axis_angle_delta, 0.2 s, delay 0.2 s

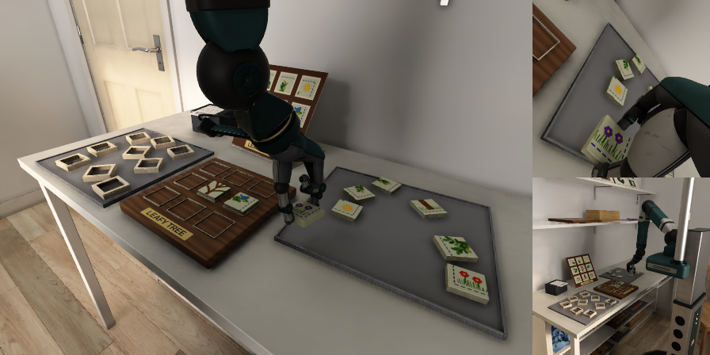R 485 -163 90, -5 -20 -98, 100 -9 -4, 30, tips 16 15 124, 15 76 125, 6 44 68. Camera 172 -353 351, 66 56 -50, 66 -75 2

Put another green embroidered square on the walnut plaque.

position: -5.9 11.2 -1.9; rotation: 0.44 0.19 0.88 8.7; gripper: 1.5; thumb: 0.1 0.5 0.0; index: 0.1 -0.4 0.0; middle: 0.0 0.0 0.0
